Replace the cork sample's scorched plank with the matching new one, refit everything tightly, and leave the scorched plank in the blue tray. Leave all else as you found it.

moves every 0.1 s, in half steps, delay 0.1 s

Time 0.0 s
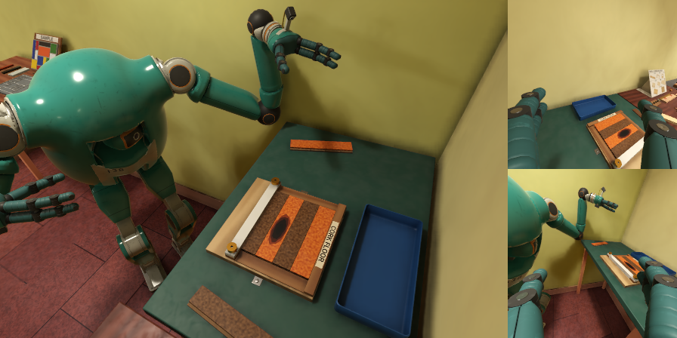C543 R399597346577517561563475427126t500425646i512574647m488574647e320649336 L529569414548517414414490450126t500575645i512426647m488426647e506634470

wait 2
L500500503 B501499500
L500500507
L499500508 B503499499
L500500510 B504498498
L501500512 B504497498
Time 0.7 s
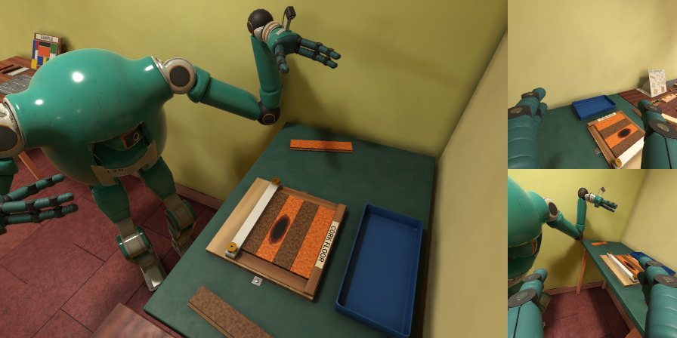C543 R399597345578517561563475427126t500425646i512574647m488574647e320649334 L529569415547517414414490451126t500575645i512426647m488426647e506634469

L499500516500498500500 B505497498
L497500520 B506496498
L500502520 B507496498
L500500520 B507495498
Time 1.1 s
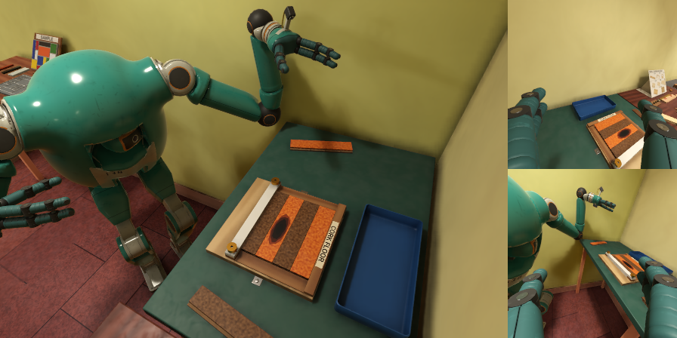C543 R398597341578517560563475426126t500425646i512574647m488574647e319649332 L529569414548516414414490451126t500575645i512426647m488426647e506634467

L500500523 B508495497
L498500527500498500500 B508495497
L499500528 B509494497
L499500531 B510494497
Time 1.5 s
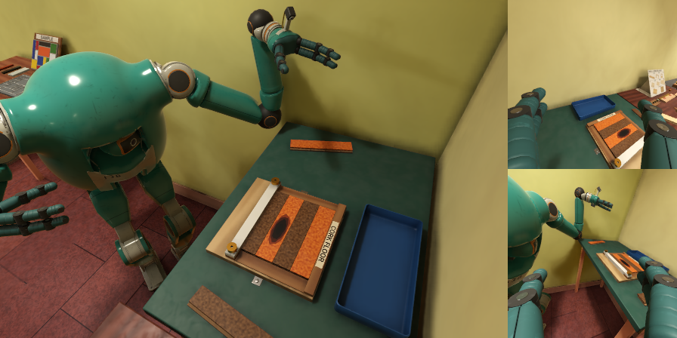C543 R398598337578517560562475426126t500425646i512574647m488574647e318649328 L529569414548517414414490450126t500575645i512426647m488426647e506634463

L499500531 B511493496
L501500534500498500500 B511493496
L498500537 B512493496
L497500538500498500500 B512492496
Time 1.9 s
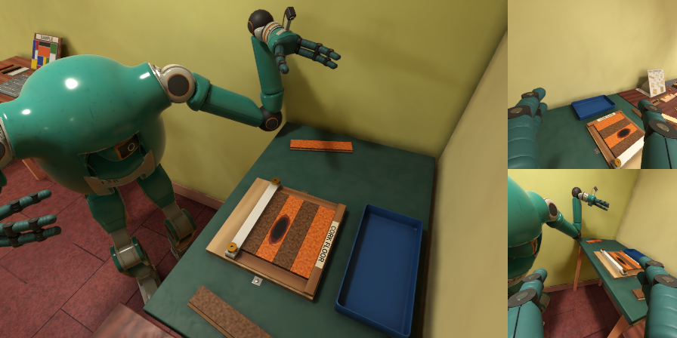C543 R397598332579517559561475425126t500425646i512574647m488574647e318649323 L529569414548516414414490451126t500575645i512426647m488426647e507634459

L499500538 B513492496
L499500538500498500500 B513492495
L501500540e502494509 B513492495
L500500543500498500500e502492509 B513491495
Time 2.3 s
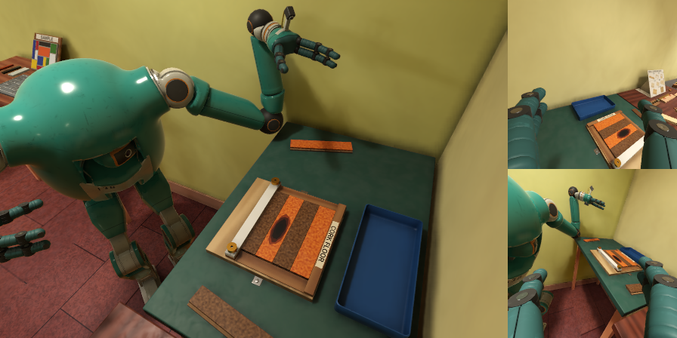C543 R396598325580517558560475424126t500425646i512574647m488574647e316649317 L529569414547516414414490451126t500575645i512426647m488426647e507633453

L499500544e501492512 B514491495
L497500542500498500500e501494517 B515491495
L500500543e499494521 B515491495
L499500544500498500500e495496529 B514491495
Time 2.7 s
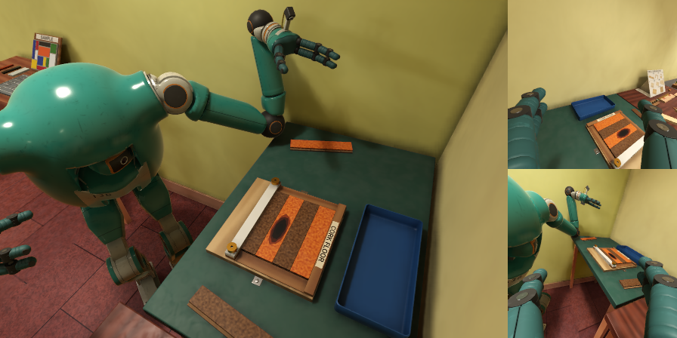C543 R395598317581517556559475423126t500425646i512574647m488574647e315649311 L529569414547516413413490451126t500575645i512426647m488426647e508632447

L497500545e492498536 B514491495
L497500545500498500500e491498537 B514491495
L500500543500496500500e490498536 B515490495
L500500543e488496537 B515490495
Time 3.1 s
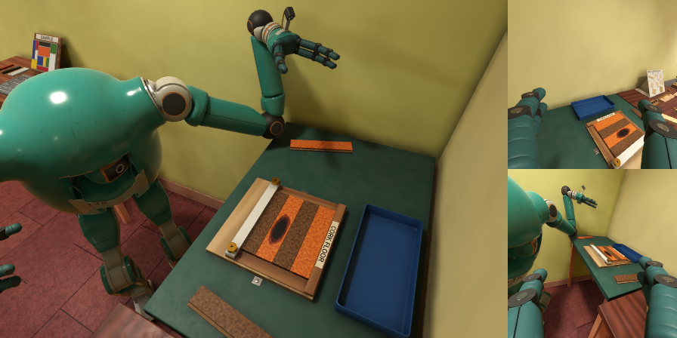C543 R393597309582517555558475422126t500425646i512574647m488574647e313649304 L529569414547516413413490451126t500575645i512426647m488426647e507631445

L499500544e488498537 B514491495
L499500544500498500500e488498534 B514491495
L499502544e487498533 B514491495
L499500541502498499500e487498533 B514492495
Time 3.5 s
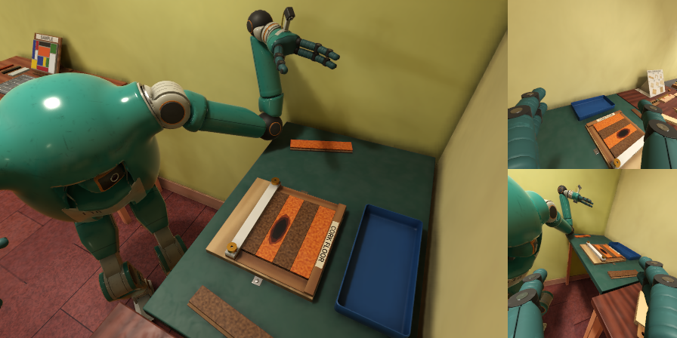C543 R392597302582517554557475422126t500425646i512574647m488574647e312649298 L529569414547516413414490451126t500575645i512426647m488426647e505631443

L499500541e487496533 B513492496
L499500541500498500500e487498533 B513492496
L498500540e488498530 B513492496
L500500536500498500500e488498527 B512492495
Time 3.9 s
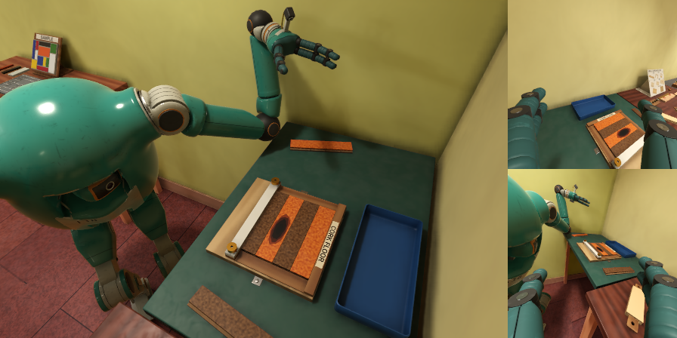C543 R390598295583517553556475421126t500425646i512574647m488574647e311649292 L529569414547516414413490451126t500575645i512426647m488426647e502630442

L501500534e487496525 B512492496
L498500534500498500500e487498525 B511493496
L497500532e487498525 B511493496
L499500531e487498523 B510494496
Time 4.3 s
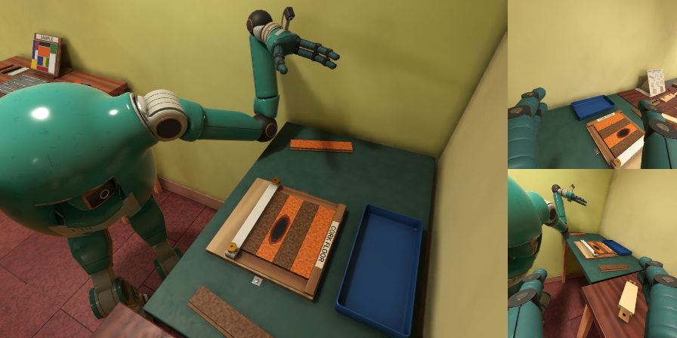C543 R389598288584517552555475420126t500425646i512574647m488574647e309649287 L529569414547517413413491451126t500575645i512426647m488426647e500630440

L500500530500498500500e489496521 B510494497
L501502527e489498519 B509494497
L498500524e491498517 B508495497
L499498521e491498515 B507496498
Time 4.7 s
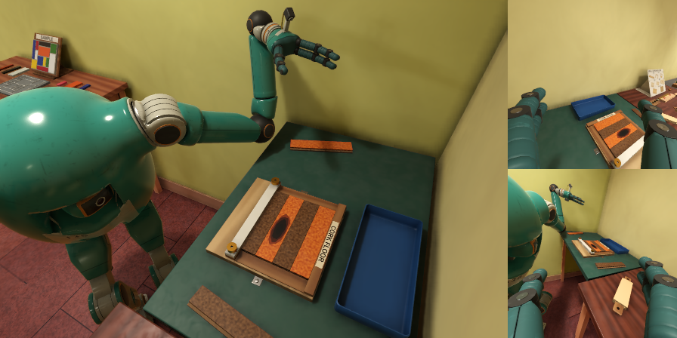C543 R388597283584517551554475420126t500425646i512574647m488574647e308649283 L529569414547517413413490451126t500575645i512426647m488426647e498629438

L501500522500498500500e491498515 B506496498
L501502517e491500512 B506496498
L499500516e493500510 B505497498
L500500513 B505497498
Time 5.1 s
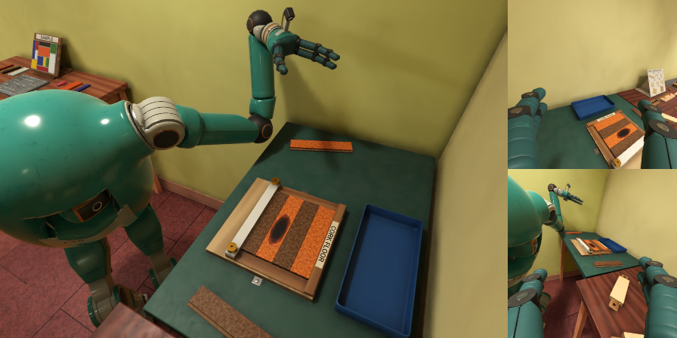C543 R387598280585517550553475419126t500425646i512574647m488574647e307649280 L529569414547517413413491451126t500575645i512426647m488426647e496629437

L500500513 B504498499
L499500508 B503498499
hold
L500500503
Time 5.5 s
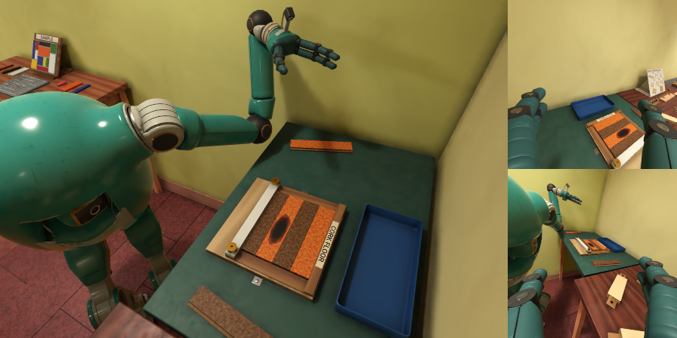C543 R386598278585517550553475419126t500425646i512574647m488574647e307649279 L529569413547517413413491451126t500575645i512426647m488426647e496628436

hold
hold
hold
R512500496507498502500t500503500i500497500m500497500 L503496480507506492500t500497500i500503500m500503500e495500506
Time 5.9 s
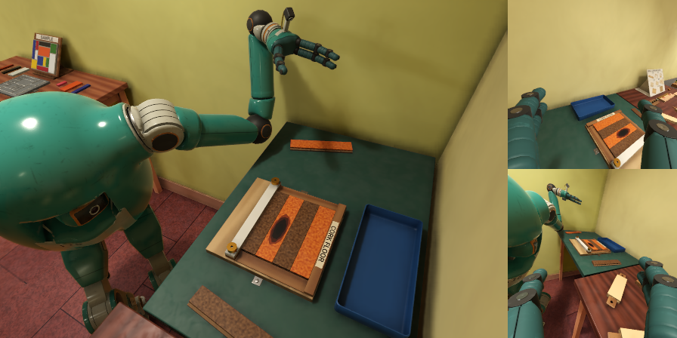C543 R386597278585517550553475419126t500425646i512574647m488574647e307649279 L529569414547517413413491451126t500575645i512426647m488426647e496628436

R524500492514498505500t500512500i500489500m500489500 L505490461512512483500t500488500i500512500m500512500e491498515
R537502489520496510500i500489500m500489500 L507486434521520471500t500488500i500512500m500512500e489492521
R547502489525494513500t500510499i500489499m500489499 L503480412526528462500t500490500i500511500m500511500e488482530
R560500489529494515500t500507499i500490499m500490499 L497476394531534451500t500493500i500511500m500511500e488466537
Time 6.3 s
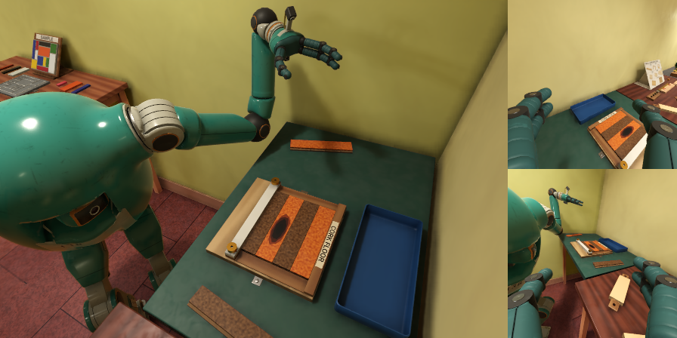C543 R394598276582516555557490418106t500437646i512561647m488561647e311647275 L529566400538522410407515465106t500562646i512439647m488439647e494626441

R569500492532494518500t500506500i500489500m500489500 L490476386533538444500t500494500i500511500m500511500e502452526
R576502497531492521500t500506500i500488500m500488500 L484476384533540442500t500495500i500511500m500511500e529448495
R579502505531490524500t500506500i500487500m500487500 L476478384532542437500t500494500i500511500m500511500
R581502513528488526500t500507500i500488500m500488500 L465480383533544432500t500493500i500511500m500511500
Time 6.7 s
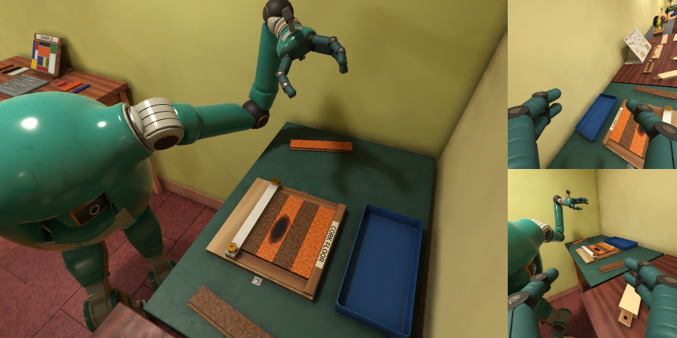C543 R408598276577514563561515422088t500444646i512549647m488549647e322643268 L526562378523531408415553497088t500556646i512451647m488451647e499615441

R580500519524488527500t500508500i500488500m500488500 L458482383533546429500t500492500i500511500m500511500
R580500525520490530500t500509500i500488500m500488500 L451488391534546426500t500491500i500512500m500512500
R579502530519490531500t500509500i500488500m500488500 L449494401533548424500t500491500i500512500m500512500
R575504535516490531500t500509500i500488500m500488500 L446500407534550423500t500491500i500512500m500512500
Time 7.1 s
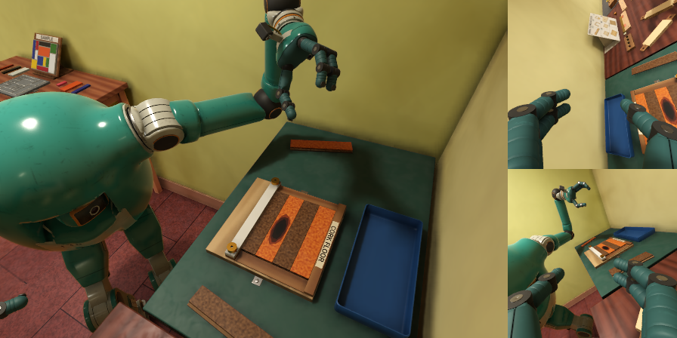C543 R425598281567518572562541433063t500454646i512534647m488534647e337636262 L517560354512546412460583538065t500547646i512464647m488464647e508600433

R573504539512490531500t500510500i500495500m500495500 L446508413536552422500t500491500i500506500m500506500
R570504545508492534500t500512500i500495500m500495500 L447516422537552424500t500489500i500506500m500506500
R568506549507494535500t500512500 L453524433537552426500t500488500
R566508553504494535500t500503500 L460532445538554425500t500498499i500502499m500502499
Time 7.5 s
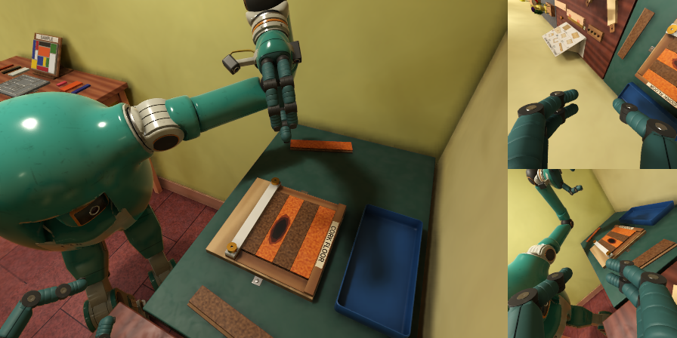C543 R441599291555526579553561442042t500466646i512526647m488526647e353628259 L505563336510564424528572564044t500535646i512474647m488474647e512582424

R563508555501494534500t500513496i500488497m500488497 L469540456542554427500t500491498i500509498m500509498
R560510558498496537500t500503500i500498500m500498500 L480546470545554430500t500495500i500501500m500501500
R556514560497498538500t500513497i500492498m500492498 L491550482548556435500t500491498i500505499m500505499
R553516563492500539500t500499501i500505501m500505501 L506556498554558438500t500499501i500497501m500497501
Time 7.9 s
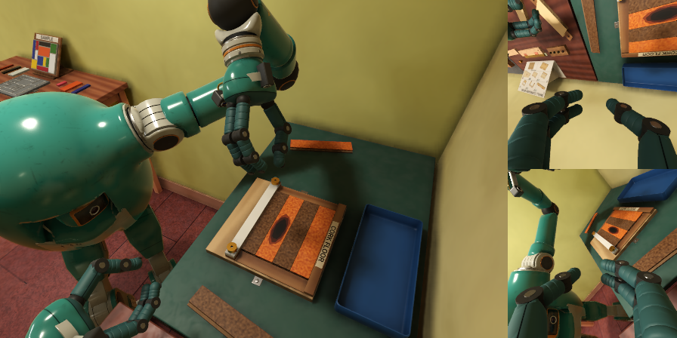C543 R456602305541541581534575444025t500477644i512519646m488519646e368619260 L500574327522580444584514552030t500525645i512478646m488478646e511570416

R552520564489500539500t500498501i500505501m500505501 L519562515558558440500
R549524563485504539500 L531566537561558451500
R546528566482508542500 L540566552561556461500
R543532565475510542500 L547568570558554473500i500499500m500499500
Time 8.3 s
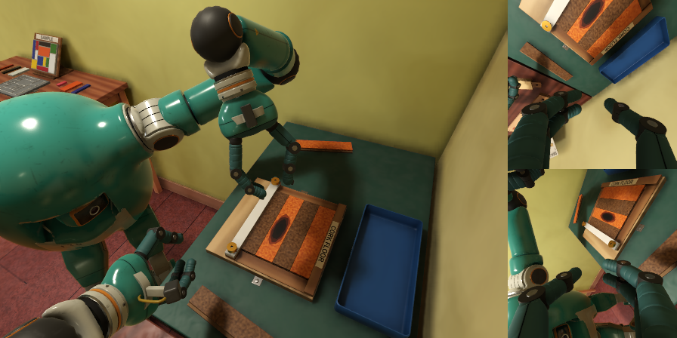C543 R465607317529558576513577437031t500475645i512523646m488523646e384607265 L505586333533588467594469513032t500526646i512476647m488476647e512569414

R539536563472512542500 L546568586556550484500e501544540
R538538559466518541500 L539566593549546495500
R534538554462522539500 L532564594542544503500
R530536545457526536500 L520568595537544512500e480558569
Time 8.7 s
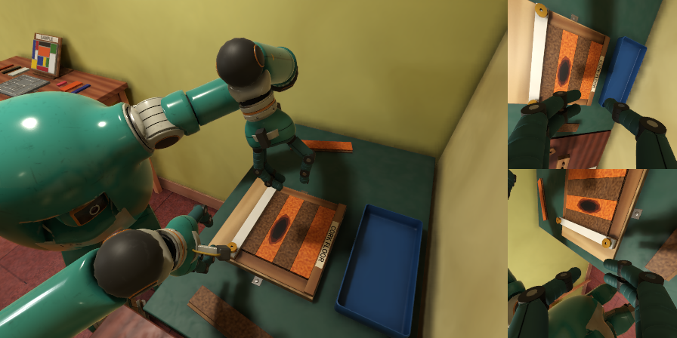C543 R473616330514580558483559422032t500475645i512524647m488524647e399593277 L514601353534594490587465465033t500526646i512476647m488476647e511581425

R527532532452530532500 L509572597532544518500e464542581
R522526519451532525500 L496574594523544523500e448530593
R516522511455530517500 L486574587516542528500e440516592
R512518503463526511500 L477568571509538528500e436500584
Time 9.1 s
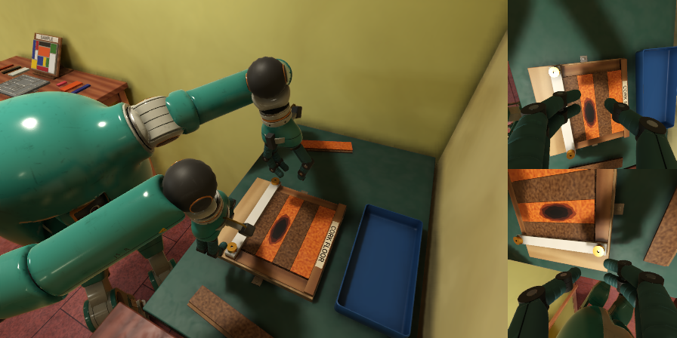C543 R478623335504597524454523414032t500475645i512524647m488524647e409581293 L514617374517598501573488433033t500526646i512476647m488476647e501588444

R512516499470522508500 L472560555504534525500e440486569
R509518495476516506500 L477544538501524517500e453478547
R505518496484510502500 L484526522499516511500e471490528
R503512498492506499500 L492512509
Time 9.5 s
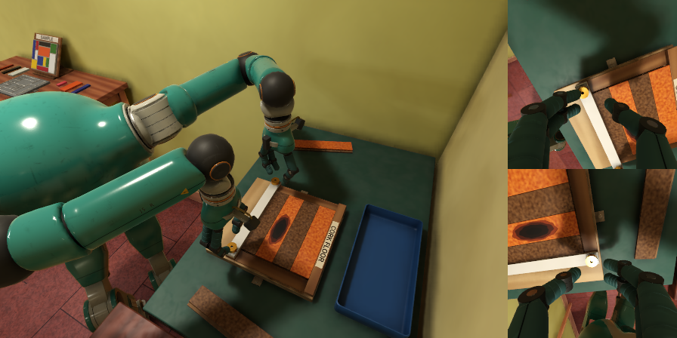C543 R480627334500600503441503419032t500475645i512524647m488524647e413578301 L509628385502600502558500419033t500526646i512476647m488476647e490585455

hold
hold
hold
R500516507498510501500 L500516503500516500500
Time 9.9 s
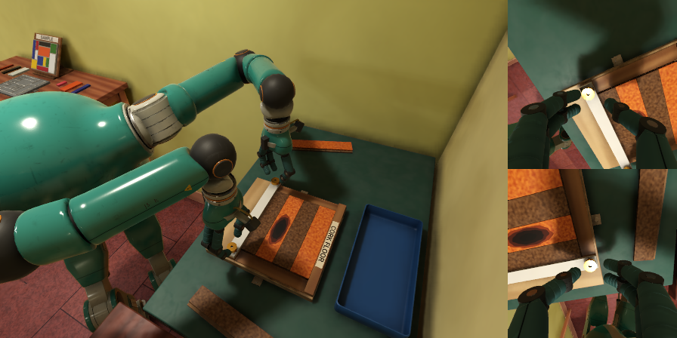C543 R480628334501600501439501421032t500475645i512524647m488524647e413578301 L508629385500600501555501417033t500526646i512476647m488476647e490586455

R503532513500520503500 L498532507498530501500
R501538512500516503500 L498536507498524501500
R501534504t500503500i500496500m500496500 L498532504500510500500t500494500i500505500m500505500
R500520500499502498500t500511500i500488500m500488500 L499518498t500487500i500512500m500512500
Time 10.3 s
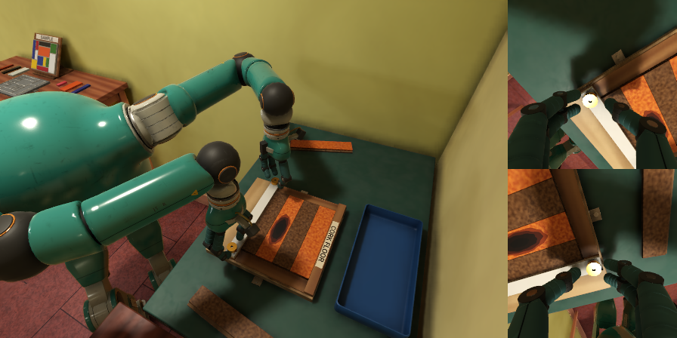C543 R481635336499600500432500427030t500476645i512523647m488523647e414582303 L507636387500600500543501410031t500525646i512477647m488477647e488588457

Rt500511500 Lt500491497i500507498m500507498
R499500498500500500500t500507498i500495498m500495498 L500500500t500497500i500503500m500503500
Rt500515492i500489494m500486493 Lt500494498i500506498m500505498
Rt500526485i500481490m500478489 Lt500483493i500514495m500514495
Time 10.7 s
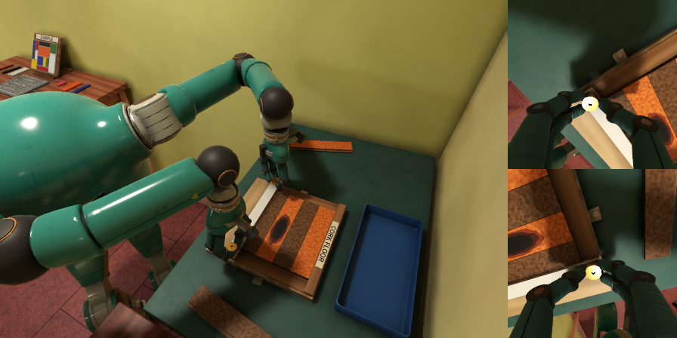C543 R481636336500600500432500427016t500484644i512515646m488519647e413582303 L507637386500600501543501410017t500516645i512482647m488483646e488588457

R501500502t500527484i500480490m500475488 Lt500476488i500520492m500519492
Rt500528485i500479491m500473488 Li500521492
Lt500478489m500517493
Rm500472487 Lt500475487i500522491m500520492
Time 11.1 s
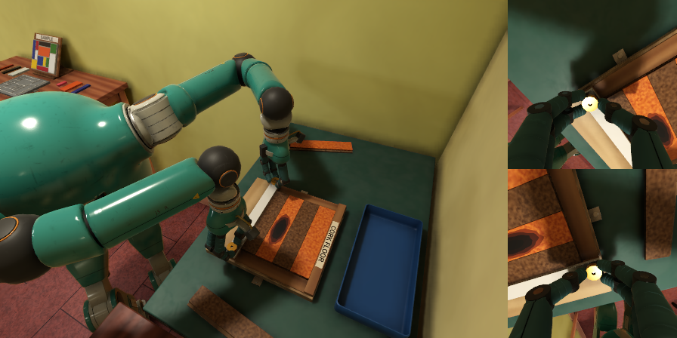C543 R481636336499600500432499427014t500485644i512514645m488519647e414582303 L507637386500600501543501410014t500515645i512482647m488485646e488588457

Lt500472484i500525489m500522490
R500500500502492499500 L500500500500492500500t500469482i500527488m500524489
R498500501502452499500 L500500500500452500500
R498498501502408499500 L500500500498408501500t500472484i500525489m500522490
R498498501502388499500t500524487i500481492m500475489 L500498500498388501500i500523489m500523489e497484500
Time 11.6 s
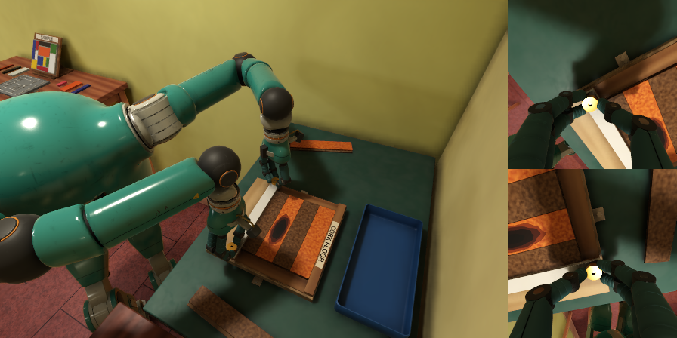C543 R481636336499600500452499412013t500485644i512514645m488518646e414583303 L508637387500600502563501423012t500514645i512484647m488484646e488588457

R498498501500384497500t500526485i500478490m500474488 L496498498498382501500t500472483m500526487
R499498498500382497500m500475488e498496494 L494498492497380500500t500472484i500518491m500528487
R499498498502382499500i500477489m500477489 L494498492497380500500t500473485m500526489
R500498500502382499500t500526485m500480490 L497498490496380498500t500472484i500513493m500529488
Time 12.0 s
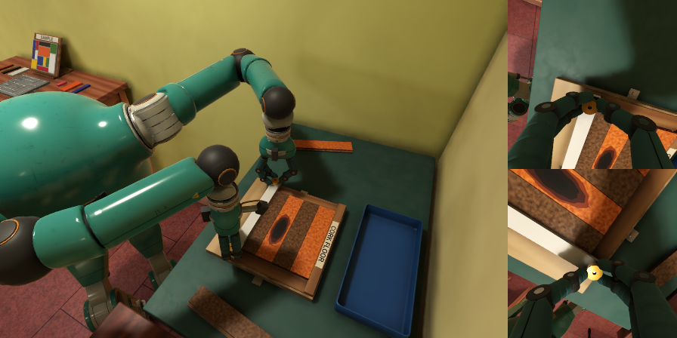C543 R480636336500600499536499407011t500486643i512515646m488514645e413583302 L508637389499600503600501498008t500513644i512497642m488479648e487585458

R500498500503382500500t500524487i500478490m500481491e499498498 L499500483495380496500t500479489i500504498m500524491e499484498
R501498502503382500500t500522488i500480491m500483492 L504500476495380494500t500495497i500498501m500509497
R503500500503382500500t500520490i500481492m500484493 L518500474495378491500t500506502i500496502m500499500
R505502496501520502500t500519491m500484493 L505502496500500500500t500506503i500499502m500499501
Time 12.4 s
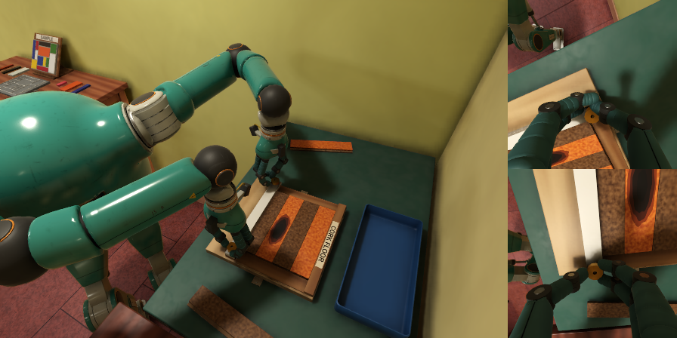C543 R479636336501600499595499468011t500486643i512516646m488515646e413584302 L503637391496600504568500574000t500506642i512500640m488481647e485582459

hold
Li500500501
Rt500521489i500484493m500487494
R501502494
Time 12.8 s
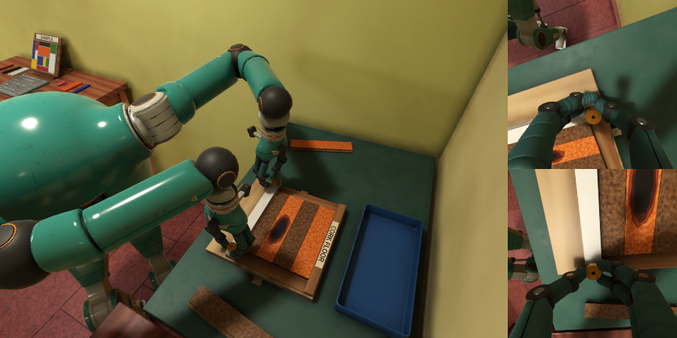C543 R480636336500600500587500450012t500485644i512514645m488513645e413584302 L504637390495600505576501565004t500511644i512499642m488480648e485583459

Rt500519491i500485494m500489496 Lt500504500i500497500m500496500
Rt500518491i500486494 L505490496t500512500i500484502m500489499
Rt500517492m500490496 L506480495t500512501i500481504m500488499
Ri500486495 L508476494t500509501i500483504m500491498
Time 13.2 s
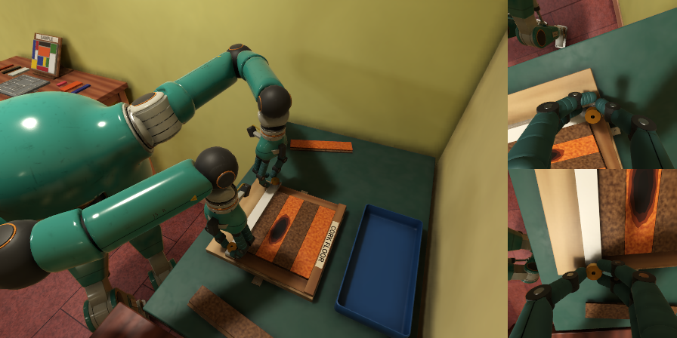C543 R480636336500600500587500450012t500485644i512514645m488513645e413584302 L504635390496600504575501566018t500518644i512491643m488474647e485582459

Ri500487495 L511478491498500497500t500505501i500489503m500501500
L517488487495500494500m500506500
L521498484494500492500
Rm500491497 L513502490t500501500i500498500m500504500
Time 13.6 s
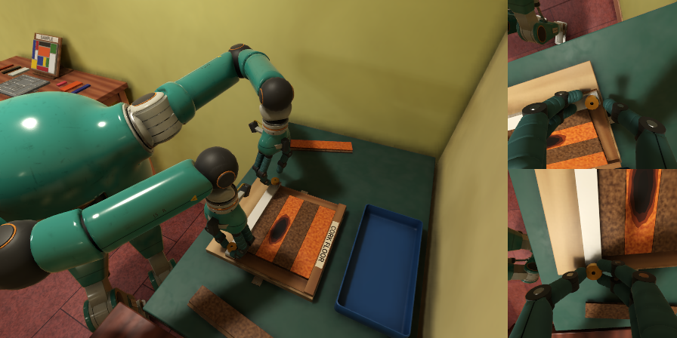C543 R480636336500600500587500450012t500485644i512514645m488513645e413584302 L507632388499600502575500566032t500525645i512477646m488473647e487583458

L505502496m500502500
Li500499500
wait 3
L500500503
hold
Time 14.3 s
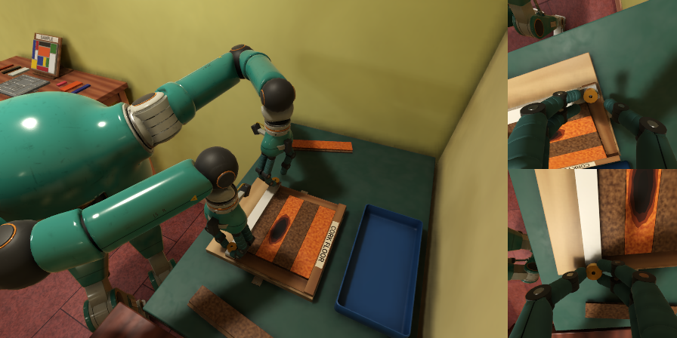C543 R480636336500600500587500450012t500485644i512515645m488513645e413584302 L508632387500600500575500566032t500525645i512476646m488475647e487583458

hold
hold
L497510500
L497520500
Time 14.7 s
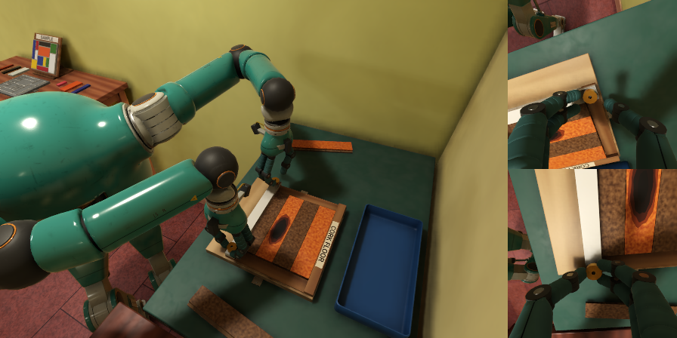C543 R480636336500600500587500450012t500485644i512515645m488513645e413584302 L508632387500600500575500566032t500525645i512476646m488475647e487583458

L498522501
L500518500t500496500i500503500m500504500
L500510500501500502500t500495500i500504500m500505500
L502504499t500495500i500504500m500505500
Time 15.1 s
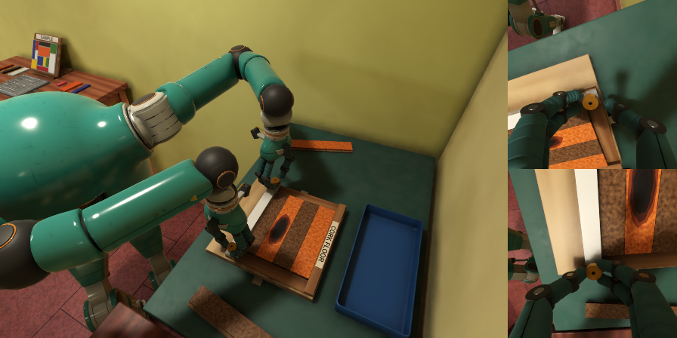C543 R480636336500600500587500450012t500485644i512515645m488513645e413584302 L508636388500600501575500566029t500523645i512477646m488477647e486583458

Lt500495500i500504500m500505500
L502502499500498500500t500495500i500504500m500505500
Li500504500m500505500
L501502502500500500500t500499500i500501500m500501500
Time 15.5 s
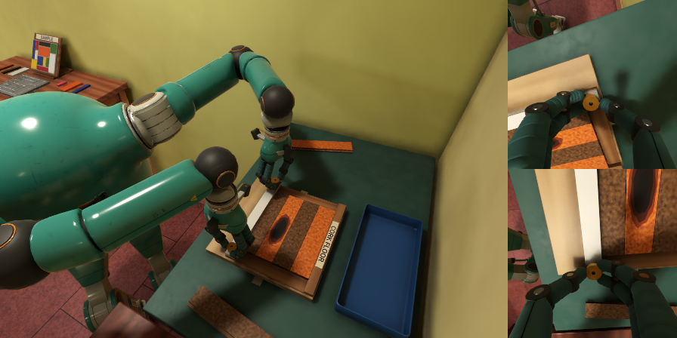C543 R480636336500600500587500450012t500485644i512515645m488513645e413584302 L508636387499600501575500566018t500517646i512482646m488482647e487583458

Lt500495498i500503499m500503499
Rt500516492m500492497 Lt500490496i500506498m500506498
Lt500488495i500509497m500508497
Lt500490496
R502502496499494498500 L499500498500492500500t500489496i500510497m500508498
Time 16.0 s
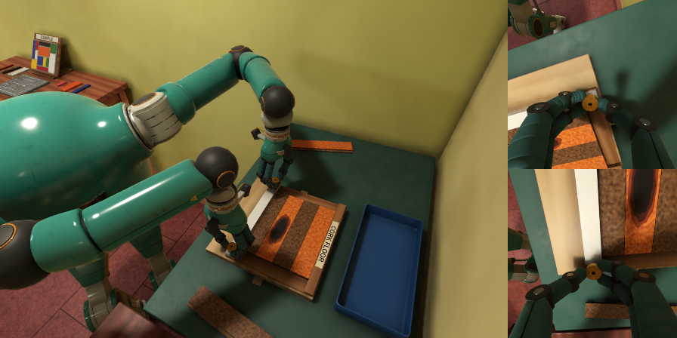C543 R480636336500600500587500450012t500485644i512515645m488513645e413584302 L508636388499600501575500566014t500515645i512483646m488484646e486584458

R502502496499452498500t500514494i500489496m500494498e499494498 L499500498500452500500e499488498
R501502494500408500500t500513495i500490497m500495499 L500500500502410499500i500509497
R501502494500388500500t500512495i500491497m500496499 L500500500502390499500i500508497
R501502494500384500500m500496499 L499500498500386500500
